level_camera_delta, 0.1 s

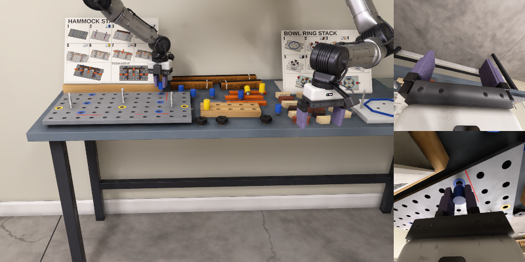R -154 513 1530, 0 100 0, 98 0 -22, 24. L 335 414 918, 0 100 0, -98 0 -20, 94. Base. Camera 593, 0 44 90, 100 0 0

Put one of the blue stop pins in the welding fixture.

R500507500500500500476 L500500500 B500500500
